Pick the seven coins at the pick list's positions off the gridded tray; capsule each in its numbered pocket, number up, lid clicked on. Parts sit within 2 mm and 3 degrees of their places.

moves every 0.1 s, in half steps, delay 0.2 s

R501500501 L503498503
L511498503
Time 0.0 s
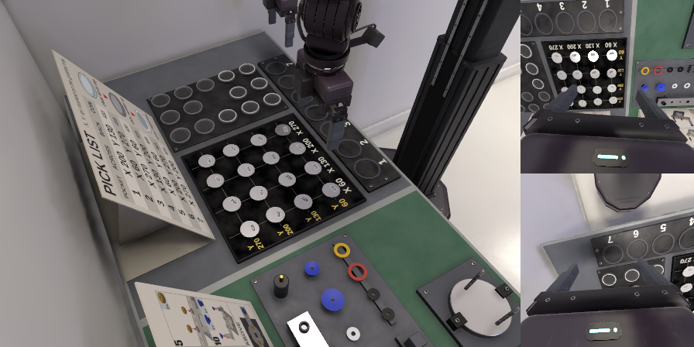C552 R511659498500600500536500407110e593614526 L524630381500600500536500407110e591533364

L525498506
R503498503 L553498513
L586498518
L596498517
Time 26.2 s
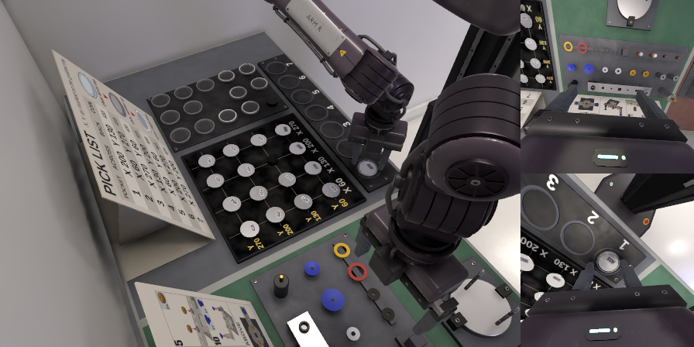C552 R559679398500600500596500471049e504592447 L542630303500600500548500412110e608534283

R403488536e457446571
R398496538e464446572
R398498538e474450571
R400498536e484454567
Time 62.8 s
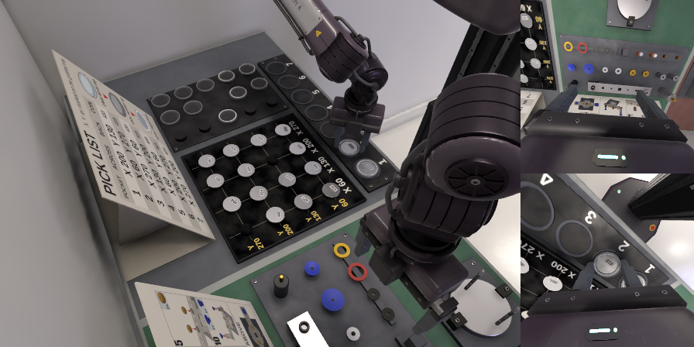C552 R551682413500600500596500471049e500588464 L542630303500600500548500412110e608534283

hold
hold
R500518503
hold
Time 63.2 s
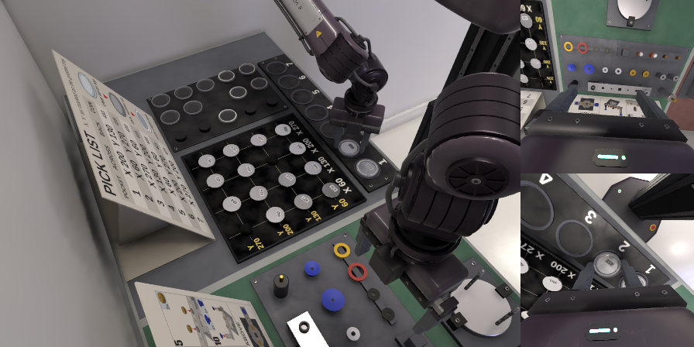C552 R551682413499600500596501472049e500588464 L542630304500600500548500412110e608534283

R500516503
R500508503
R500502503500500500511
R500500503
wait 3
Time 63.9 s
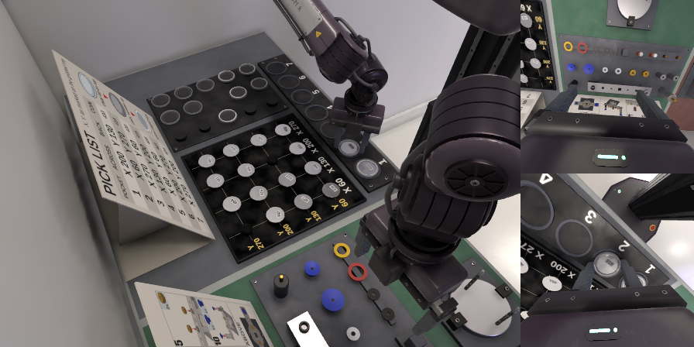C552 R551682413500600500596500472049e500588464 L542630303500600500548500412110e608534283

hold
hold
hold
R500492503
R498482504
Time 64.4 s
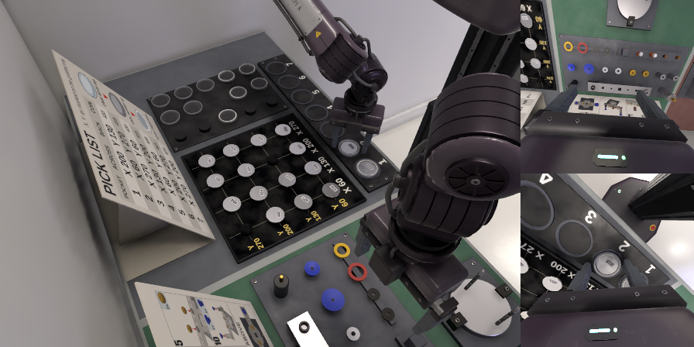C552 R551682413500600500596500472060e500588464 L542630303500600500548500412110e608534283

R493474512
R481470523e481474523
R463474543e477458549
R447480560e480444579
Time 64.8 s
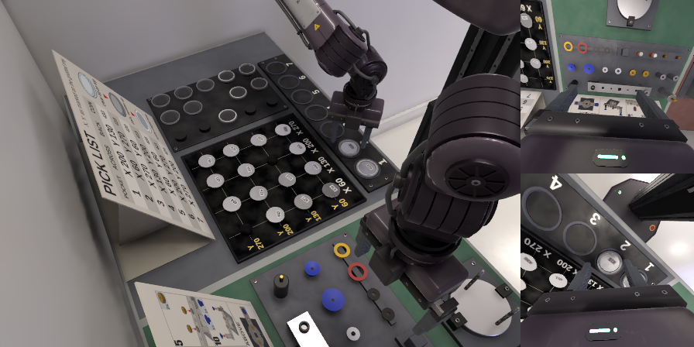C552 R550678415499600500596500472060e499586466 L542630303500600500548500412110e608534283

R438488569e488436593
R437494573e498434595
R435498571
R435500571
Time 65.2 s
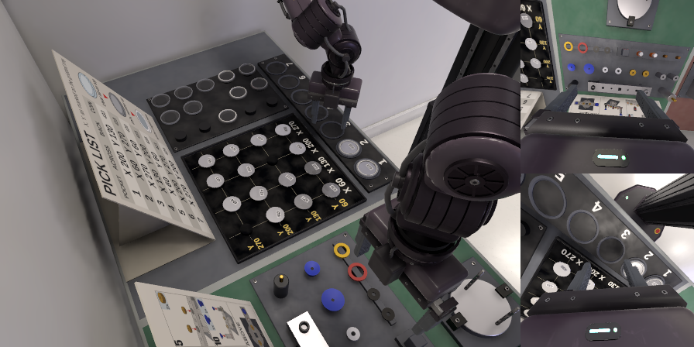C552 R538674428500600500596500472060e496575482 L542630304500600500548500412110e608534283

R435500571
R435500571
R435500571
R437500570
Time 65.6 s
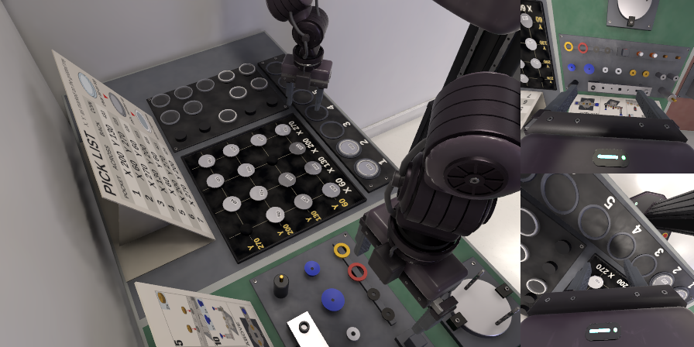C552 R523674444500600500596500472060e500562501 L542630304500600500548500412110e608534283

R434500570
R435498569
R441498563
R450500558
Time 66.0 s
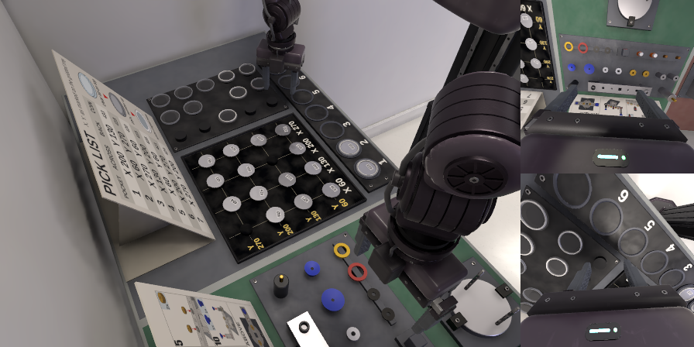C552 R508674460500600500596500472060e509552513 L542630304500600500548500412110e608534283

R460502545
R472504532
R485504516
R496502507
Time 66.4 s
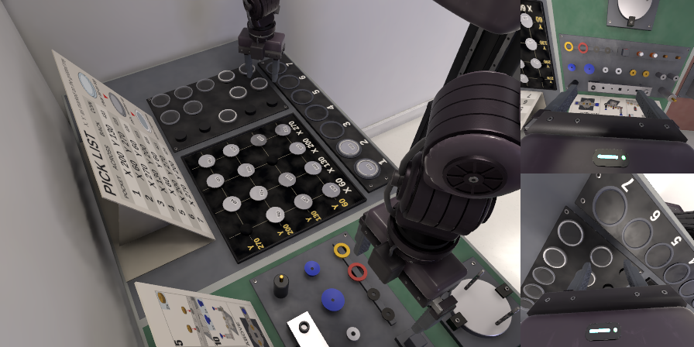C552 R498675471500600500596500472060e514548518 L542630304500600500548500412110e608534283

hold
hold
R503498500
hold
hold
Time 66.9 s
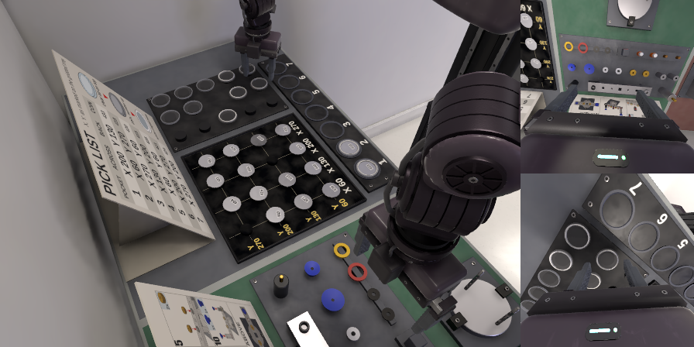C552 R496675473500600500596500472060e514547518 L542630304500600500548500412110e608534283

hold
hold
R503498497
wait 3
R503514500
R503526500
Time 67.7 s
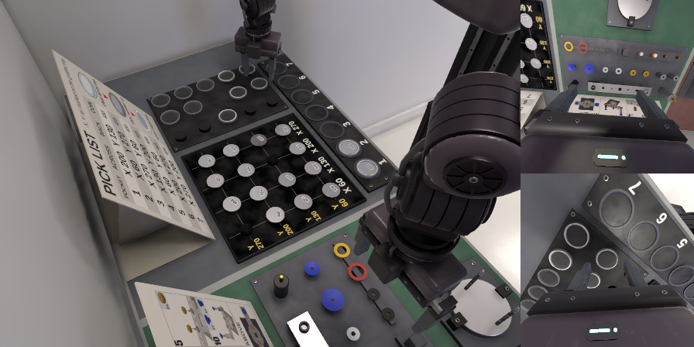C552 R496675472500600500596500472060e514547518 L542630304500600500548500412110e608534283

R503526500
R500520500
R501510501
R503502500
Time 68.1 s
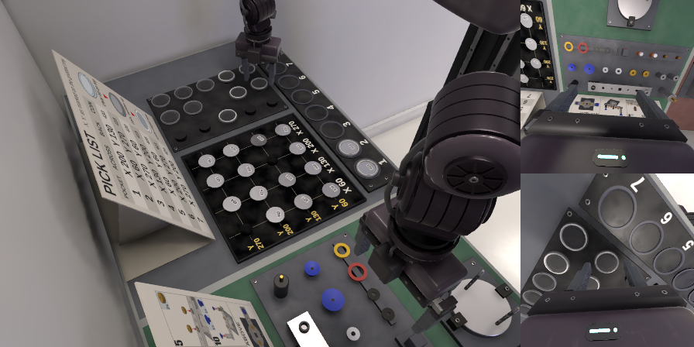C552 R496679472500600500596500472060e512550516 L542630304500600500548500412110e608534283

hold
R503498500500500500480
R501500499
hold
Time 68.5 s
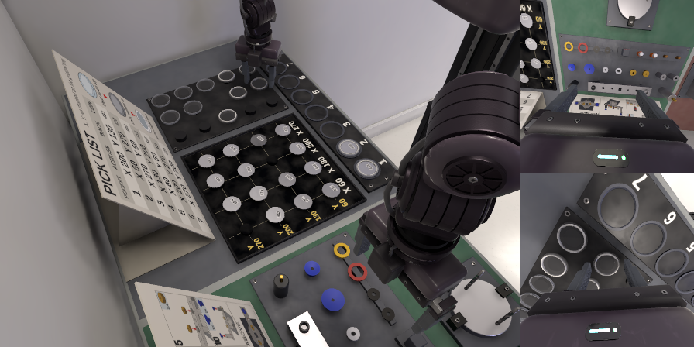C552 R496681472500600500596500472060e511551516 L542630304500600500548500412110e608534283

hold
hold
hold
hold
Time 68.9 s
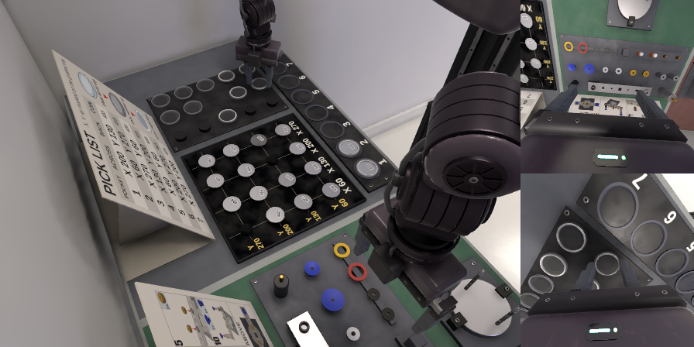C552 R496681472500600500596500472046e511551515 L542630304500600500548500412110e608534283

R501498501500500500493
R501498501500500500504
hold
hold
R503500500
Re492498494
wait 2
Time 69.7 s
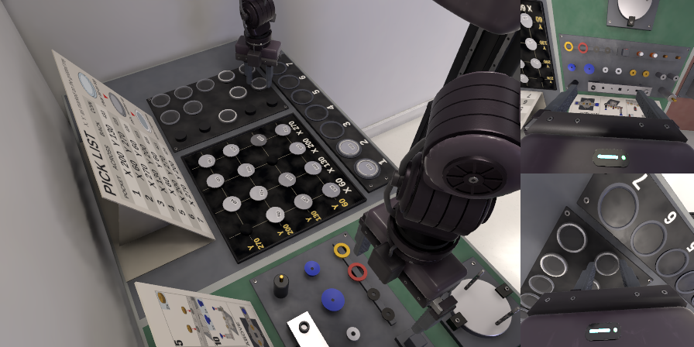C552 R496681472500600500596500472045e511551515 L542630304500600500548500412110e608534283

hold
hold
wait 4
R503492500
R504484499
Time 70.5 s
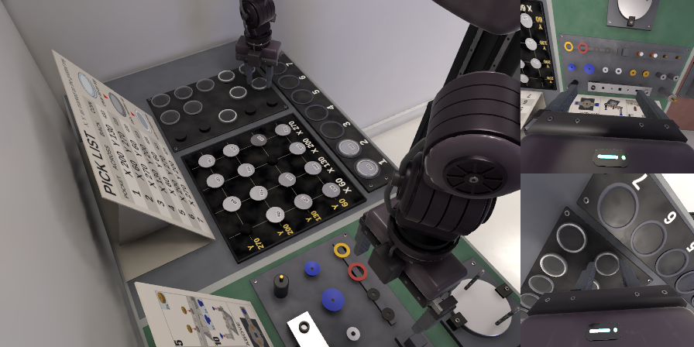C552 R496681472500600500596500472045e510550515 L542630304500600500548500412110e608535283

R513476491
R525472480
R545476460
R564482443
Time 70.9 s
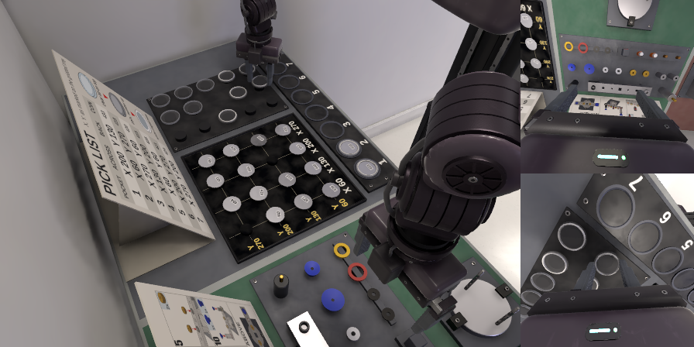C552 R498678471500600500596500472045e512549516 L542630304500600500548500412110e608535283

R574490433
R577496430
R577498430
R579498432e458542443
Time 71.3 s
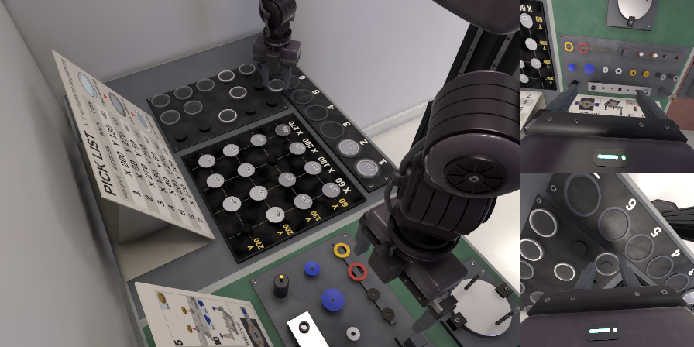C552 R510674460500600500596500472045e510551514 L542630304500600500548500412110e608534283

R579500432e458550432
R576500432e463556425
R571504439e471558423
R563508444e480556426
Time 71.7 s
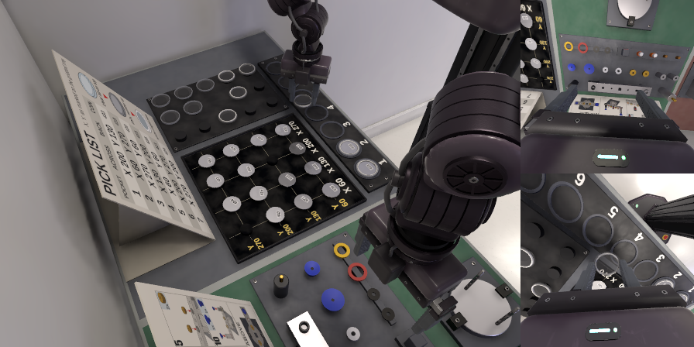C552 R527674444500600500596500471045e501561503 L542630304500600500548500412110e608534283

R548514458
R535516473
R522512485
R509506495
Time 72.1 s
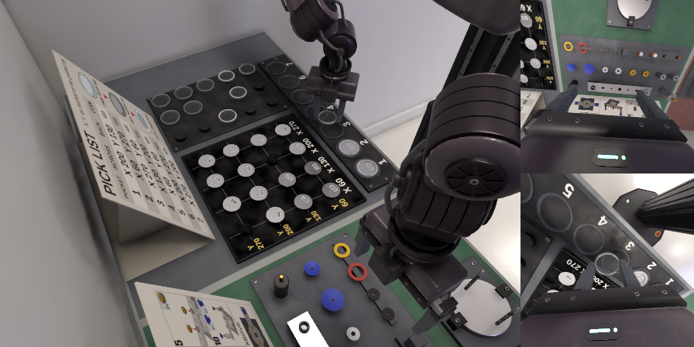C552 R540676431500600500596500472045e497573487 L542630303500600500548500412110e608534283

R503502500
hold
R501500501
hold
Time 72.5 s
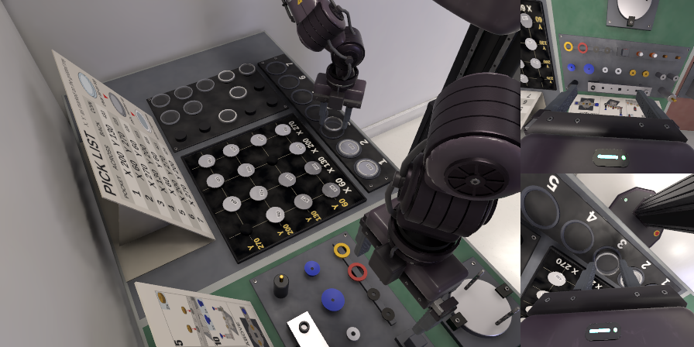C552 R543678429500600500596500471045e497577483 L542630304500600500548500412110e608534283

hold
hold
hold
R500500503
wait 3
R501510501
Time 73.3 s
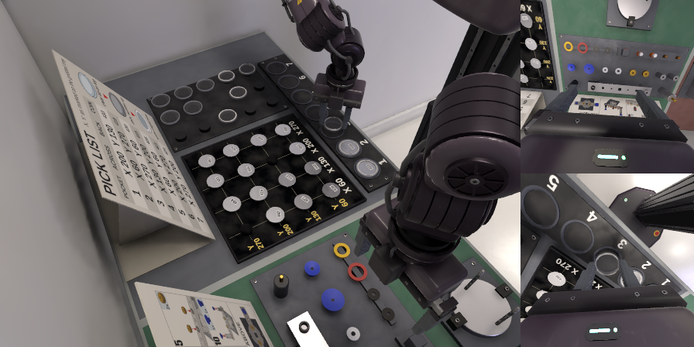C552 R543678429500600500596500472045e497577483 L542630304500600500548500412110e608534283

R501520501
R501520501
R501514501
R500510503
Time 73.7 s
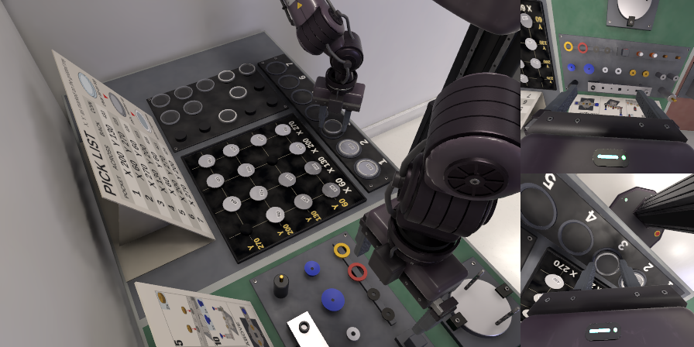C552 R543681429500600500596500472045e498577483 L542630303500600500548500412110e608534283

R501504501500500500510
hold
hold
hold
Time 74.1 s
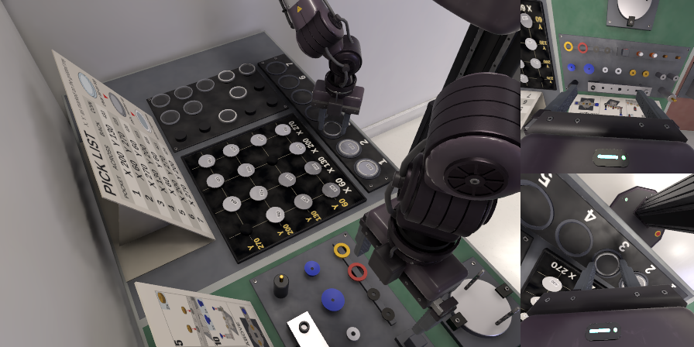C552 R543683429500600500596500472045e498578483 L542630304500600500548500412110e608534283

hold
hold
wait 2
R500492503
R497484503
